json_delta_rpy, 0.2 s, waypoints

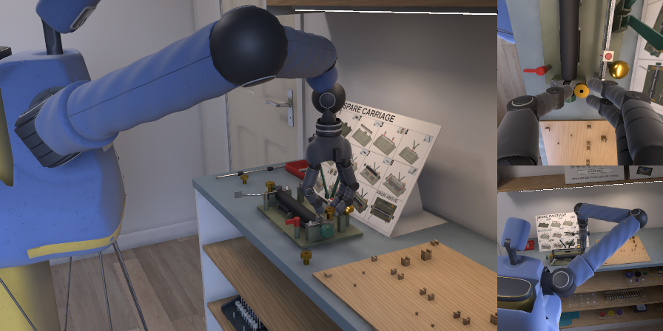R 683 -255 96, 0 1 -100, 98 18 0, 23, tips 0 -24 176, 15 22 178, -15 21 177. Base. Camera 323 -1454 597, 13 94 -30, 99 -15 -5

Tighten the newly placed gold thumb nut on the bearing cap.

{"arm": {"position": {"x": 0.1, "y": -0.7, "z": 1.6}, "rotation": {"roll": -0.2, "pitch": -0.4, "yaw": 25.0}, "grip": 0.16, "thumb": {"thumb_x": 0.0, "thumb_y": 0.6, "thumb_z": -0.2}, "index": {"index_x": 0.0, "index_y": 0.0, "index_z": -0.1}, "middle": {"middle_x": 0.0, "middle_y": 1.6, "middle_z": 1.0}}}
